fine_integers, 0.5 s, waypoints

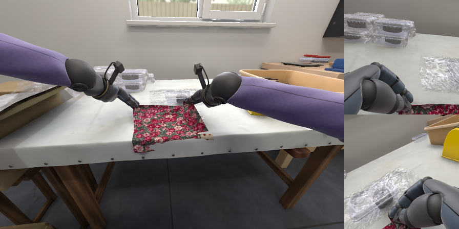R 707 -118 807, 55 62 -56, 67 -73 -15, 0, tips 18 40 106, 26 42 107, 7 42 107. L 711 89 802, 17 -65 -74, -92 -38 11, 0, tips 17 -36 107, 26 -42 107, 7 -42 107. Head -6 27. Camera 263 -9 989, 88 -9 -47, -10 -100 0
70740,-11758,80716,-22936,-7917,-11209,0,1781,3998,10560,2632,4158,10734,718,4160,10735,71107,8897,80222,21496,-13783,7266,0,1664,-3588,10674,2632,-4195,10744,718,-4195,10745,-978,4796

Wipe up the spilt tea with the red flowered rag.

66569,-11879,86520,-22925,-7958,-11176,0,2181,7239,8621,2632,1855,9089,718,2757,9891,67029,8950,86444,21495,-13782,7261,0,2208,-7369,8624,2632,-1807,9099,718,-2708,9900,-977,4791
